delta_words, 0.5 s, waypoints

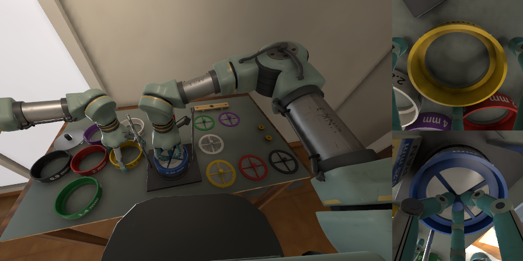R -94 448 294, 0 100 0, 24 0 -97, 10, tips 0 -13 146, 12 7 146, -11 7 146. L -283 488 332, 0 100 0, 24 0 -97, 138, tips 0 77 147, 66 -38 147, -66 -38 147. Base. Head -3 47. Camera 537, 0 73 68, 100 0 0

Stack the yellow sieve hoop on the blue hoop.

R down 25 near 1 close 10t500517490i478488485m521487485 L down 1 tipaway 0 close 1t500500500i500500500m500500500 B500500500
